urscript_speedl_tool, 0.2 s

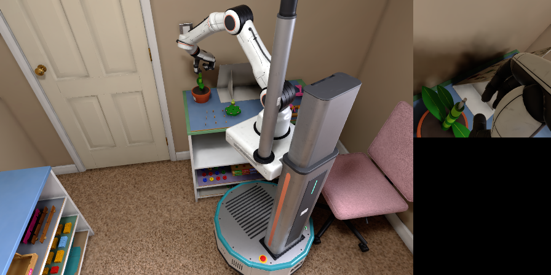R -48 780 1502, -6 99 13, 82 -3 58, 12, tips 24 43 155, 25 91 156, 8 62 104, -14 58 93, -30 56 83. Base. Camera 1766, -2 67 74, 100 4 0

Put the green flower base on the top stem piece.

speedl(in_tool([-0.194, 0.054, -0.052, -0.01, -0.10, 0.31]), a=5)
rq_move(232)
set_thumb([0.000, 0.000, 0.000])
set_index([0.000, 0.000, 0.000])
set_middle([0.000, 0.000, 0.000])
set_ring([0.000, 0.000, 0.000])
set_little([-0.003, -0.005, 0.002])
set_base([0.000, 0.000, 0.00])
